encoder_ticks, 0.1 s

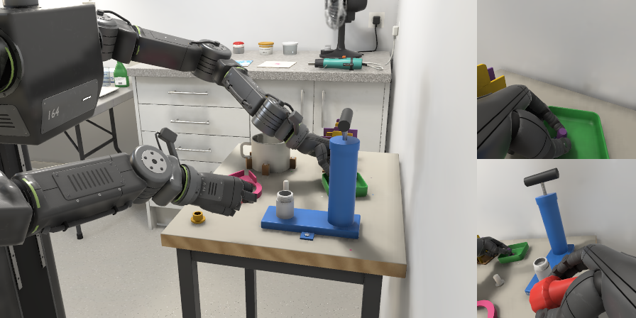R joints 57 59 -85 126 -163 29 -60, 462 -57 932, 3 81 -58, 100 -4 0, 32, tips 13 13 104, 20 58 105, 6 58 106, -8 36 47, -18 35 43. L joints 68 47 -92 95 16 -48 138, 640 185 879, 45 -52 -73, -75 -66 0, 2, tips 13 -28 104, 14 -47 105, 5 -38 53, -9 -36 47, -18 -35 43. Torso joints 721. Base. Camera 656 -796 1292, -23 91 -36, 97 23 -3
2700,2718,1082,3476,194,2379,1364,32,13,13,104,20,58,105,6,58,106,-8,36,47,-18,35,43,2818,2583,999,3128,2225,1505,3617,2,13,-28,104,14,-47,105,5,-38,53,-9,-36,47,-18,-35,43,721,0,0,2048

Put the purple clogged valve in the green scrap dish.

2700,2718,1082,3477,193,2379,1365,17,15,36,99,18,45,102,6,49,103,-8,35,48,-18,35,43,2818,2583,999,3128,2225,1504,3617,0,13,-34,102,14,-42,103,5,-38,53,-9,-35,47,-18,-34,43,721,0,0,2048
